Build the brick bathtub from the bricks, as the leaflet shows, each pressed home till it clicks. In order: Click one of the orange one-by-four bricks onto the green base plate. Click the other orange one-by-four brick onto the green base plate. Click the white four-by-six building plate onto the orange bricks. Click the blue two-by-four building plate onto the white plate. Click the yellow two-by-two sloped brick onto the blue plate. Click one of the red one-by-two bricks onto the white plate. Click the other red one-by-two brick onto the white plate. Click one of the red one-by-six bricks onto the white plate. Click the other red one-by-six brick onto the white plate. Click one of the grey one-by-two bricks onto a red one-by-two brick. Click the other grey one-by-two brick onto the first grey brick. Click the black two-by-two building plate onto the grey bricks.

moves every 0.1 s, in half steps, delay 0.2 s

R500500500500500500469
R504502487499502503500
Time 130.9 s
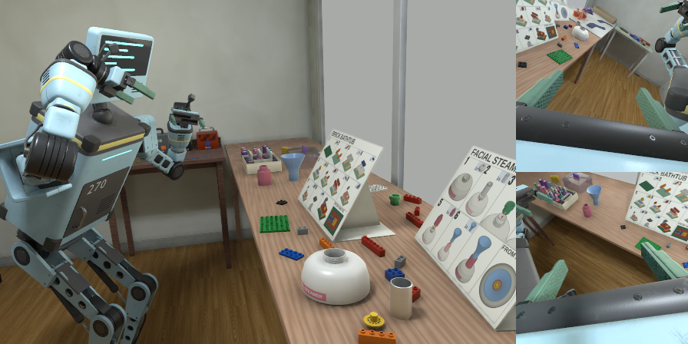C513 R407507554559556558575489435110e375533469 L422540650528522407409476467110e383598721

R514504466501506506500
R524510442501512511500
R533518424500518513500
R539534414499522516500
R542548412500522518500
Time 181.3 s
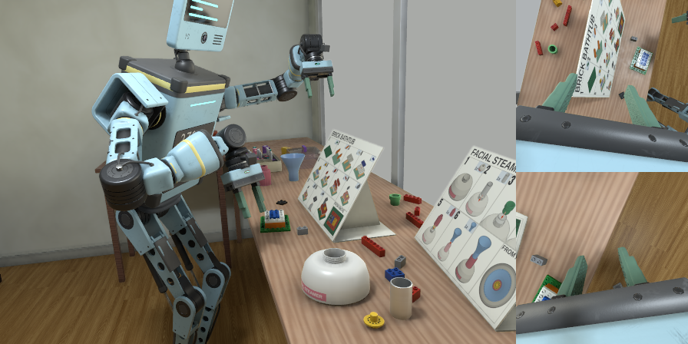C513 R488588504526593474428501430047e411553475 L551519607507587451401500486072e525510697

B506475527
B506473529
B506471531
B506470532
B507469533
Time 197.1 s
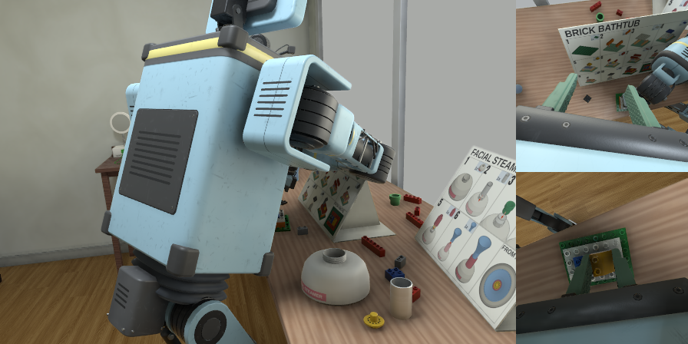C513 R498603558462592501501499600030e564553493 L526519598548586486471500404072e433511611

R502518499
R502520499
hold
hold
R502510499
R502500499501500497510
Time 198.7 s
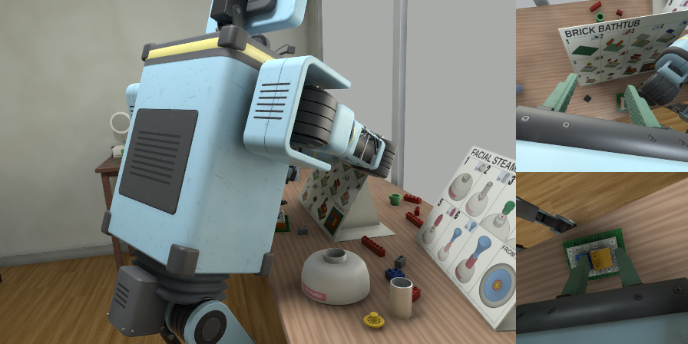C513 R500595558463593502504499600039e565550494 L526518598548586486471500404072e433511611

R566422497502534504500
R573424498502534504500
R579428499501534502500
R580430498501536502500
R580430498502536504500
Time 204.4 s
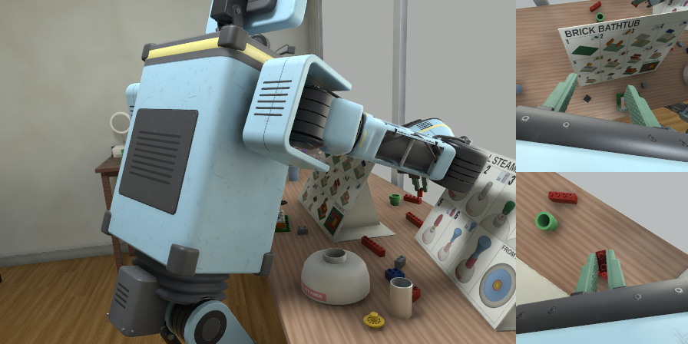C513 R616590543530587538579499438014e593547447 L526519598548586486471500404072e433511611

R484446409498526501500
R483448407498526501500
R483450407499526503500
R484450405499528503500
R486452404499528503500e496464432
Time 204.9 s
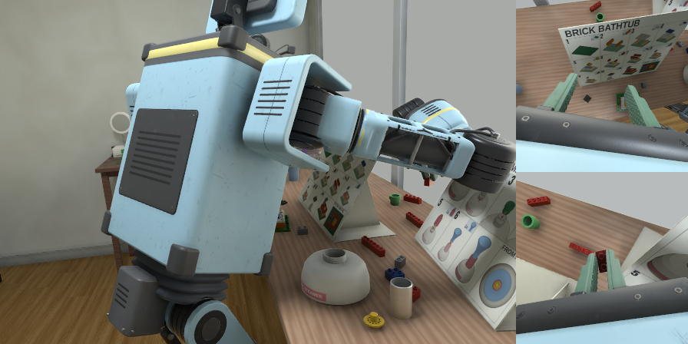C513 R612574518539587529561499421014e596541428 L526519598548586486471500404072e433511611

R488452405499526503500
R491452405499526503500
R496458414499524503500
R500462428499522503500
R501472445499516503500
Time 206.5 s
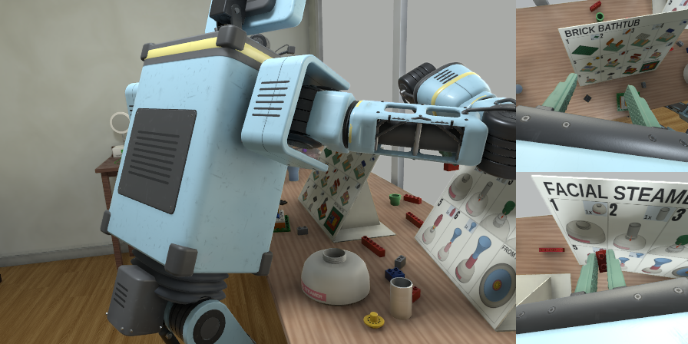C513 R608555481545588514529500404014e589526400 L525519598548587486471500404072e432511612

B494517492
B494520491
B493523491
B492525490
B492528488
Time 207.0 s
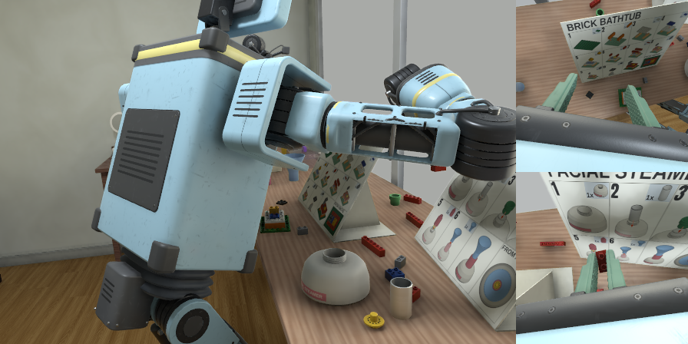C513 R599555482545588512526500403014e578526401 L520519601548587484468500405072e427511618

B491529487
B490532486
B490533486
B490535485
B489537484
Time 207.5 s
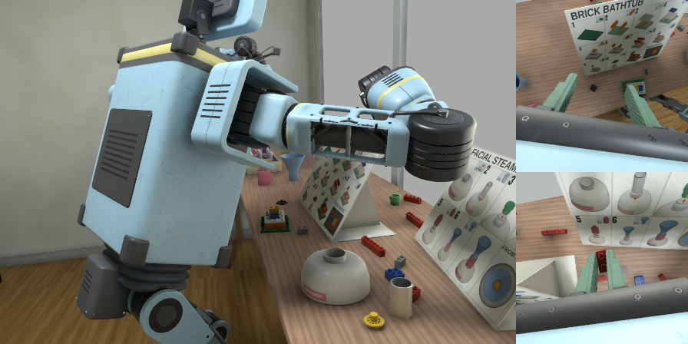C513 R586555484546588510522500402014e563526404 L512519607547587482464500407072e421511626

B489537484
B489538484
B488539483
B488539483
B488539484
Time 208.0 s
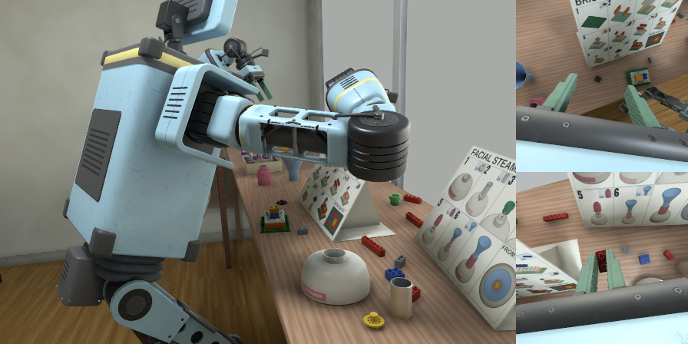C513 R568555488546588508516500401014e541526409 L502519615546587479458500409072e413511639

B489539484
B489538483
B489538483
B489537484
B489535485
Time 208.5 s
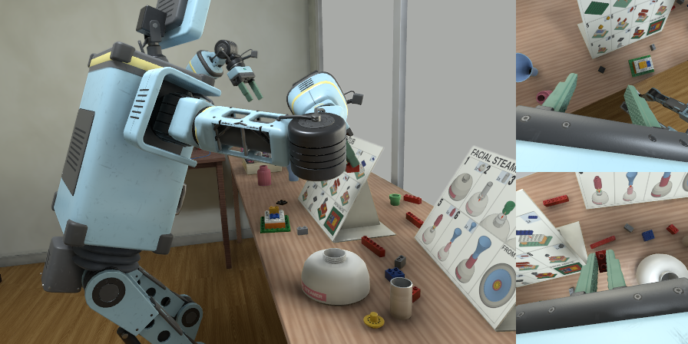C513 R550555493547588504509500400014e518526416 L492519624544587476452500412072e405511654

B489533486
B490532487
B491530487
B492528488
B493525489
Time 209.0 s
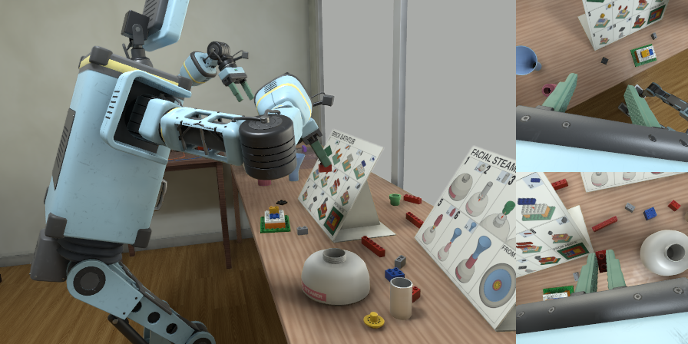C513 R533555499547588502503500400014e494526424 L483519633543586474447500415072e397511670

B493523490
B493520491
B494517493
B496514494
B497512495
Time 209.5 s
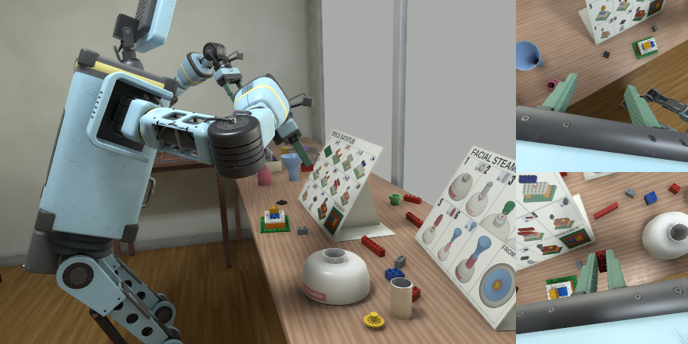C513 R523555503547588500500500400014e481526430 L477519638542586472444500417072e393511678

B498508497
B498505498
hold
hold
hold
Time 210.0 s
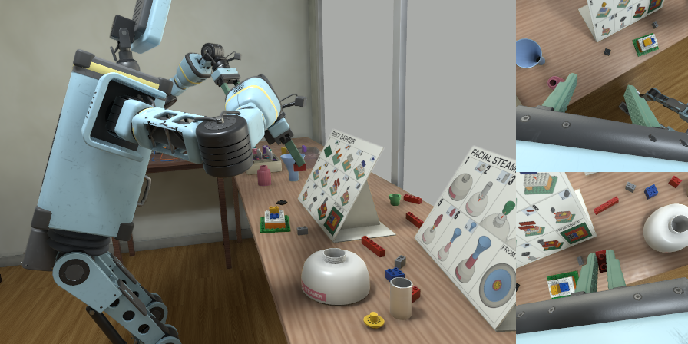C513 R519555504547588499499500400014e477526432 L476519640542586472443500418072e392511681

hold
hold
hold
hold
hold
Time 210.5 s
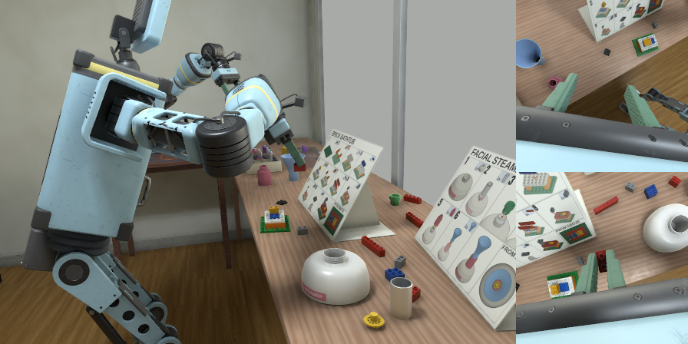C513 R520555504547588499499500400014e477526431 L476519640541586472443500418072e392511681

R494514514
R485530532
R478548548
R474560559
R470568568
R467570571
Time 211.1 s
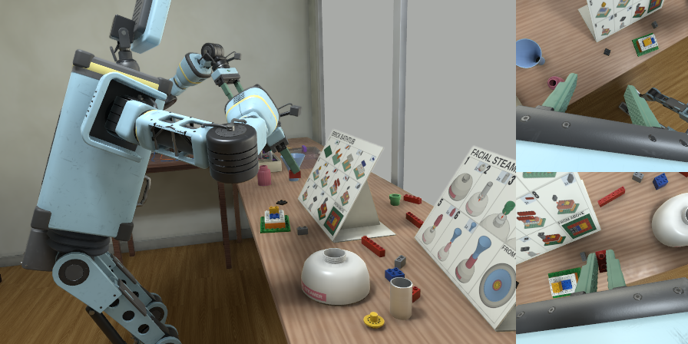C513 R516563512547588499499500400014e480531436 L476519640541587472443500418072e392511681

R467570571
R467572571e519548567
R467572571e519532567
R468570569e520518564
R473566560e516514557
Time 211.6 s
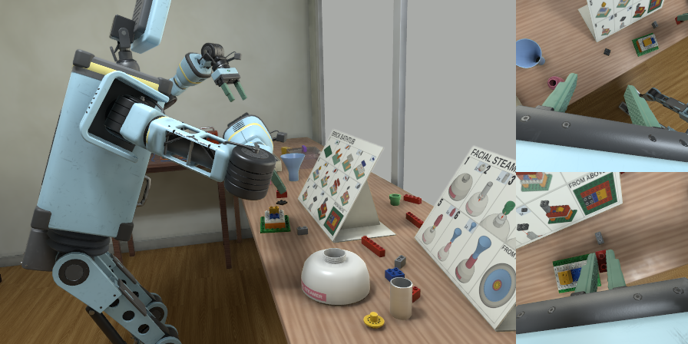C513 R506584533547588499498500400014e488546457 L476518640541587472443500418072e392511681

R482560543e506522542
R488548524500498500500e497524524
R492538511e494518510
R499518503502500499500
R500506500
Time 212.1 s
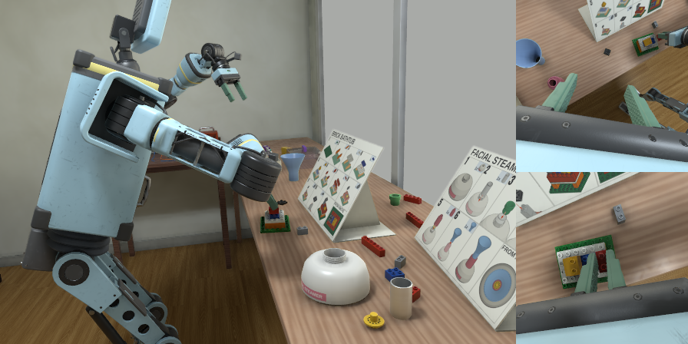C513 R501598543547588499499499400014e490551467 L476519640541587472443500418072e392511681

R500500500
hold
R500500500
R502502499498500501500
R502504499
R502508499
R500512500
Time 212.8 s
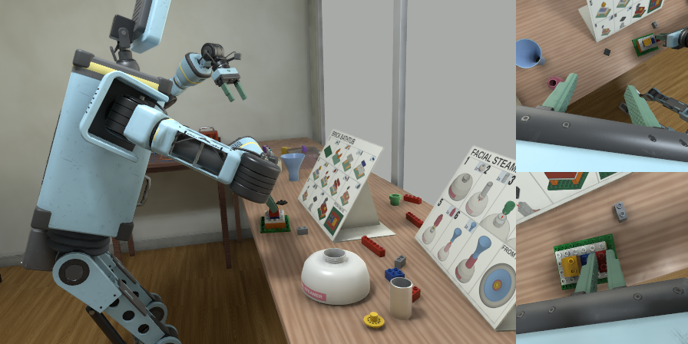C513 R502600543547588499499500400014e489552467 L476519640541586472443500418072e392511681

R500510500
R501506502
hold
hold
hold
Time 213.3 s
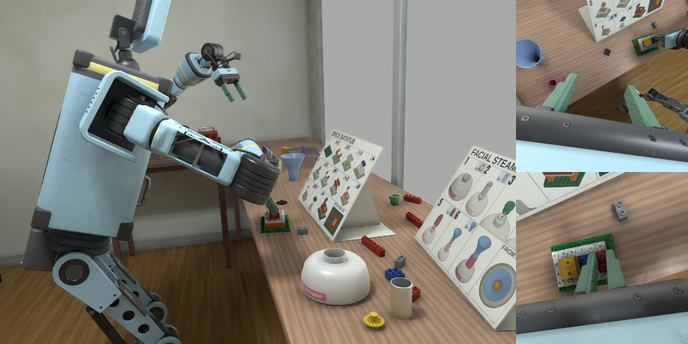C513 R502602543547588499499499400014e489553467 L476519640541586472443500418072e392511681

R499502503
R499506503
R500510500
R500510500
R500512500498502501500
R499512498
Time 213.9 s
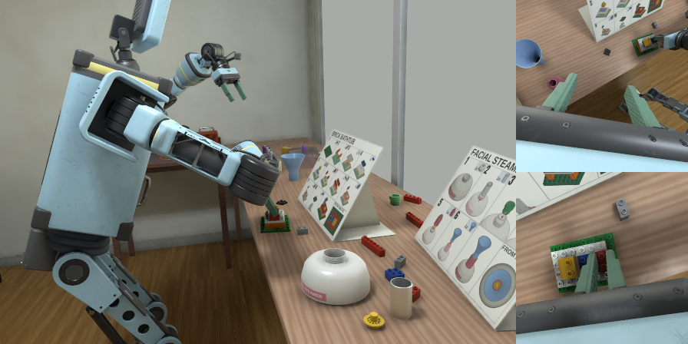C513 R502603544547588499499500400014e489553468 L476519640541586472443500418072e392511681

hold
hold
R500506500
R500500500501500502510
R500498500
hold
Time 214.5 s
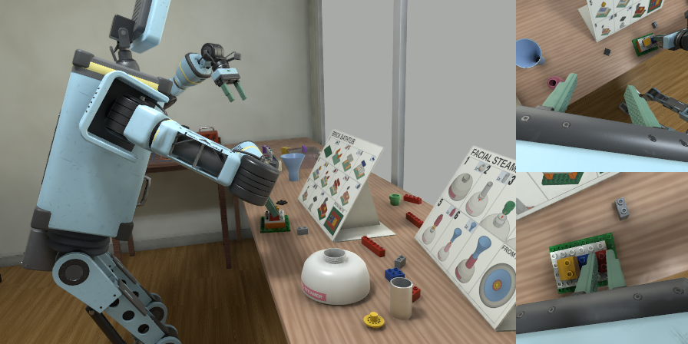C513 R502603544547588498498499400017e489554468 L476519640541587472443500418072e392511681

hold
R500498500
R500486500
R503470496
R512464485499504498500
R522466468501512497518
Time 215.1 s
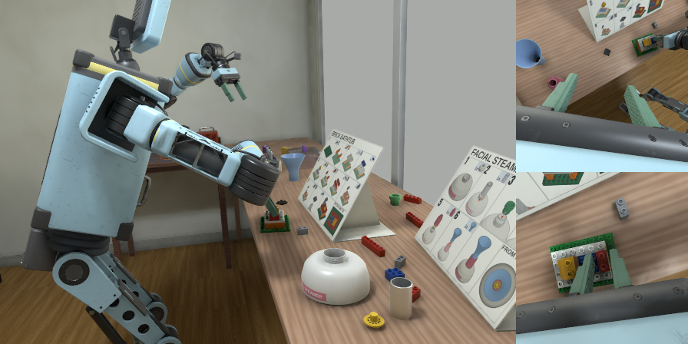C513 R502601544546589499498499400024e489552468 L476519640541586472443500418072e392511681

R536468447502516499500
R549470429501520497500
R557476418501522497500e489464436
R559484415501522497500e484462434
R559490415501522497500
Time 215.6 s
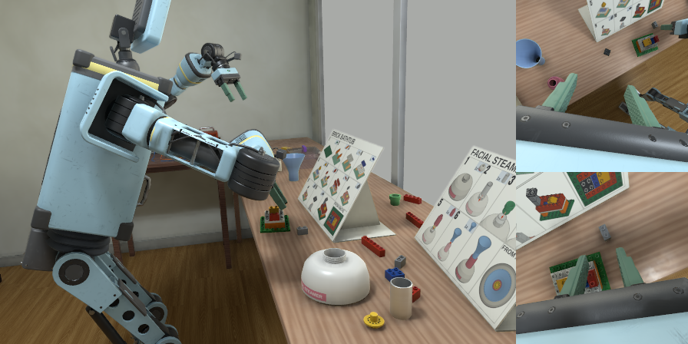C513 R510593533548588494487500401042e489547459 L476519640541586472443500418072e392511681

R558494413501522497500
R557500411500522500500
R558502413500522500500
R558504413499520498500
R556506412499520498500
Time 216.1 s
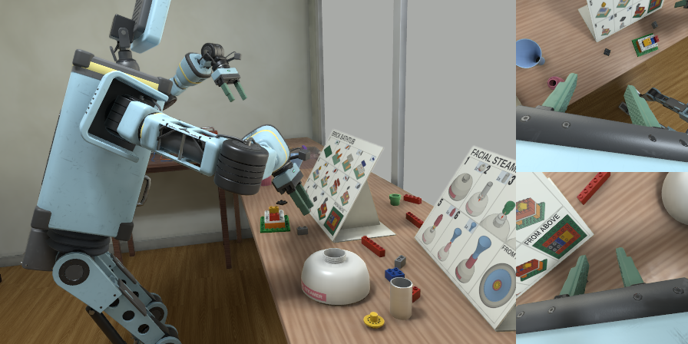C513 R526590509547587484466501406042e483539442 L476519640541586472443500418072e392511681

R556508412502520499500
R556510412502520499500
R553512411500520500500e487484480
R553514411498518501500e493484486
R553514411500518500500
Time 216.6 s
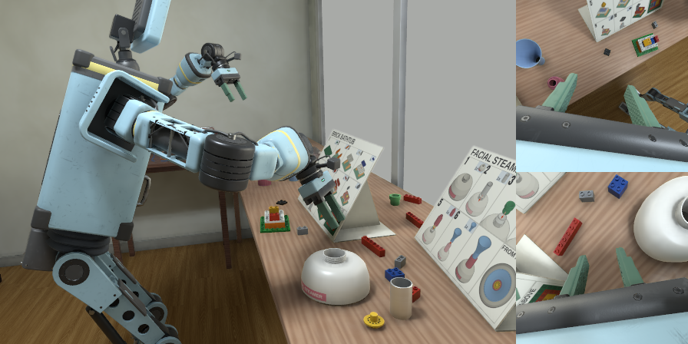C513 R542592485543587476448502414042e477535433 L476519640542586472443500418072e392511681

R550516410500520500500
R547518410500518500500
R547520412501518502500
R545522413499518503500
R541524415499516503500
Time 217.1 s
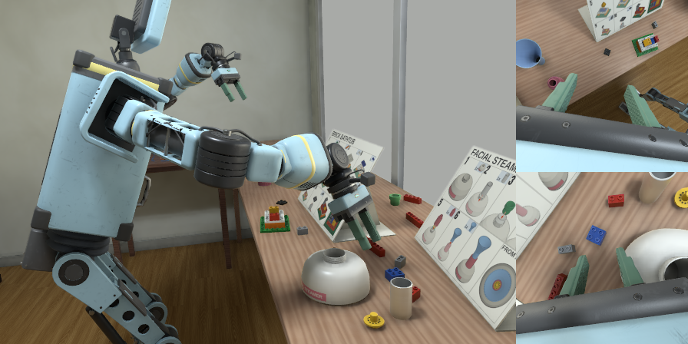C513 R556597460537587469434501425042e475533431 L476519640542586472443500418072e392511681

R535526425500514500500
R529526435500512500500
R522524455500510500500
R513518473500506500500
R505510488
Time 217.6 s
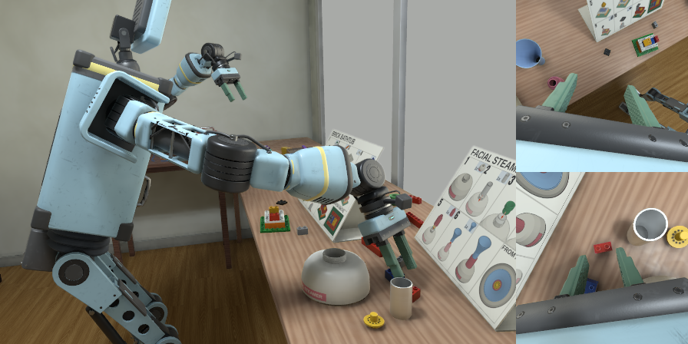C513 R567604438531588464423500436042e478536435 L476519640541586472443500418072e392511681

hold
R500500500
hold
R500502500
R504510503499498503500
R506518503499496503500
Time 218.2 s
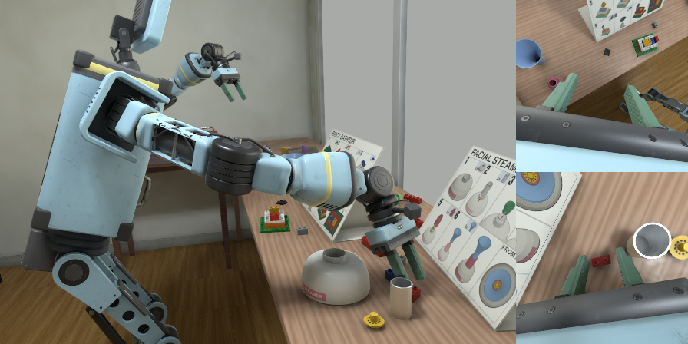C513 R568606435530588463422500438042e480537437 L476519640541586472443500418072e392511681

R506524503
R504528500500498500500
R502524499
R500516500
R500508500
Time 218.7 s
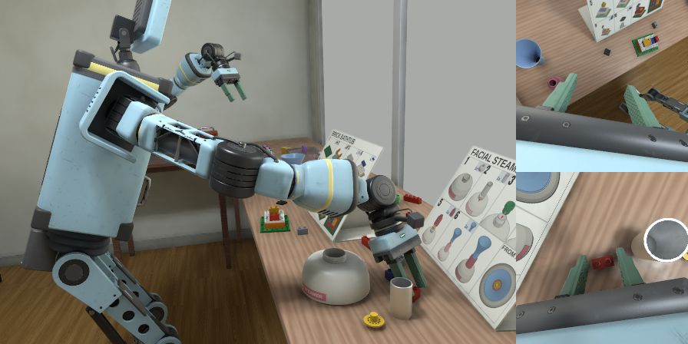C513 R570613435529588464423499436042e481541441 L476519640541586472443500418072e392511681

R500502500
hold
R500500500500500500460
R500500500500500500460
R500500500500500500462
hold
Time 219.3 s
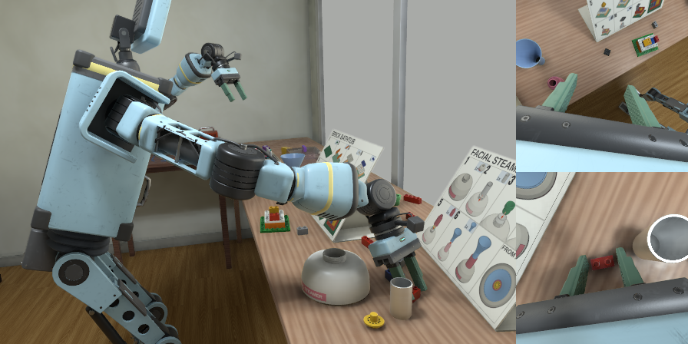C513 R570614435529588464423499436038e481541441 L476519640541586472443500418072e392511681

R498496501
R497480506
R494462514500496500500
R487450532500486500500
R479446547500474500500
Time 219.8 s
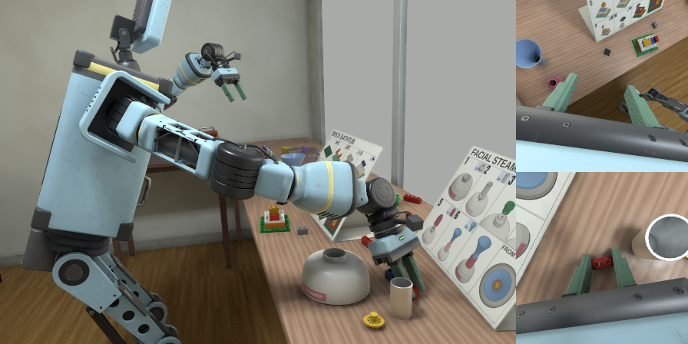C513 R569612436529588463423499436030e481540440 L476519640541586472443500418072e392511681

R474448559500466500500
R470452568501462502500
R467460571501462502500e482470474
R465464575500462500500
R463470576500462500500
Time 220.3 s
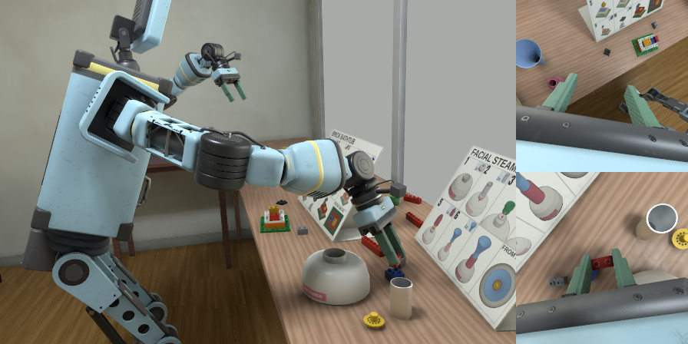C513 R563598449538588472441499419030e475533431 L476519640541586472443500418072e392511681

R463476576501462502500
R464478578501462502500
R463480576500462500500
R463482576500462500500
R463484576501462502500
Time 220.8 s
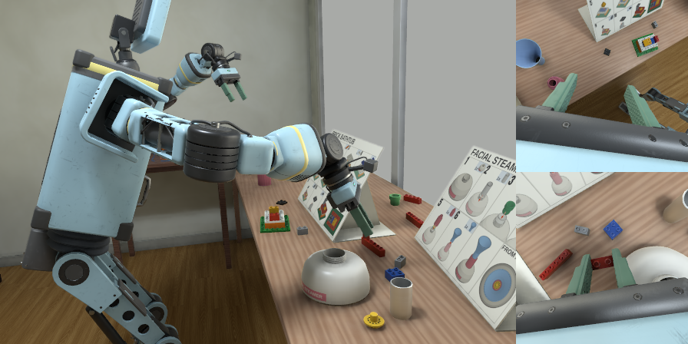C513 R553590470545588487474499403030e471528426 L476519640541586472443500418072e392511681

R461486577501462502500
R463488576500462500500
R463490576500464500500
R460490575500462500500
R460490575501462502500e513500511
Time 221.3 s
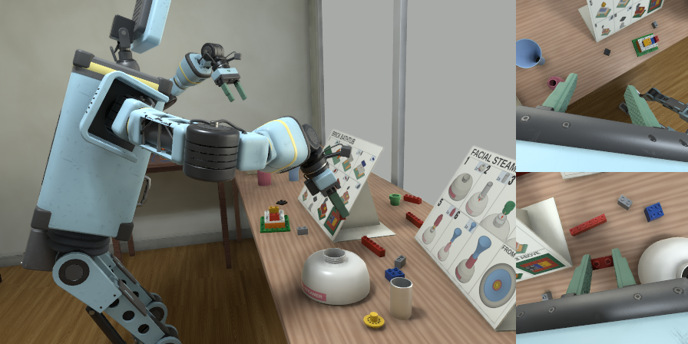C513 R543585490547588504510499401030e472528426 L476519640541586472443500418072e392511681

R462492574501462502500
R462494574500462500500
R460498575500462500500
R462498574501462502500
R461498572501464502500
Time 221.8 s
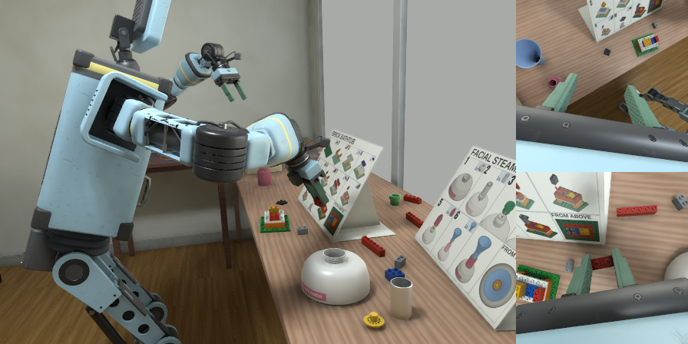C513 R532583511542589520545499411030e475530430 L476519640541586472443500418072e392511681

R461500572502464499500
R461502572502462499500e524510533
R461504572501462502500
R460506571501462502500
R462510570500462500500
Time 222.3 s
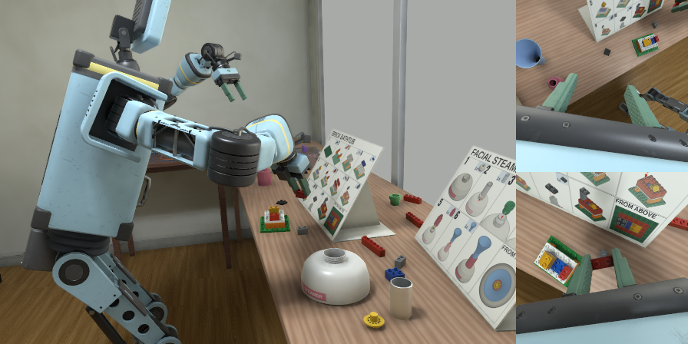C513 R521583531532588534573500432030e481534438 L476519640541587472443500418072e392511681

R461514568500462500500
R461520568500462500500
R462528565501462502500
R464536560499462503500e516518544
R467542553500464500500
